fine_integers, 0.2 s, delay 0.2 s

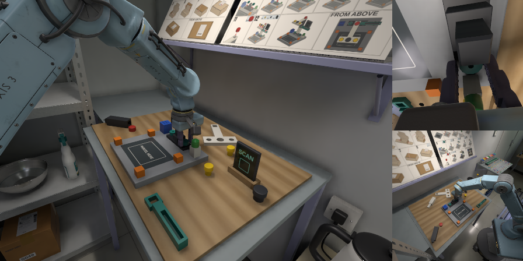R 591 -191 62, 0 0 -100, 82 -58 0, 32. Camera 43 -358 392, 87 19 -44, 24 -97 5
59090,-19088,6206,27901,14438,-1,3177

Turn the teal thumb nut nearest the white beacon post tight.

59099,-20069,6295,21746,22655,-27,2377
